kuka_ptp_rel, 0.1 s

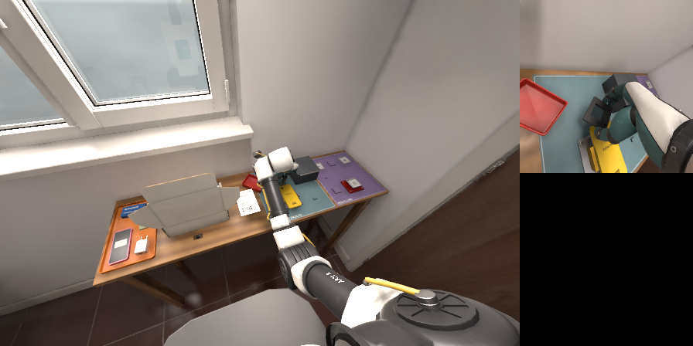R joints 31 0 86 -24 -86 40, 572 -304 75, 0 0 -100, 72 -69 0, 52, tips 15 14 124, 24 81 125, 6 80 125, -10 42 56, -22 41 51. Torso joints 306. Base. Camera 103 -30 647, 66 -24 -71, -32 -95 2

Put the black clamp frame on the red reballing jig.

PTP_REL {A1 -1.07, A2 1.29, A3 2.51, A4 3.40, A5 -0.06, A6 -3.84}
GRIP(37.2)
